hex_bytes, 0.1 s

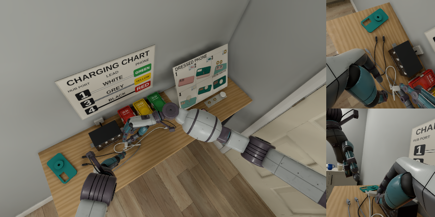R -105 803 289, -53 68 -51, -81 -59 6, 0, tips 22 47 153, 25 68 155, 9 55 81. L -126 761 193, 45 58 68, 67 -72 17, 13, tips 22 -35 153, 23 -81 155, 9 -55 93. Base. Camera 926, 8 86 51, 100 -9 0

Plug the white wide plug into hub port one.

800800800800800800FFF8008008008008008008008008007EA7FD8007C78457A1E50800800800800800800800800800800800800
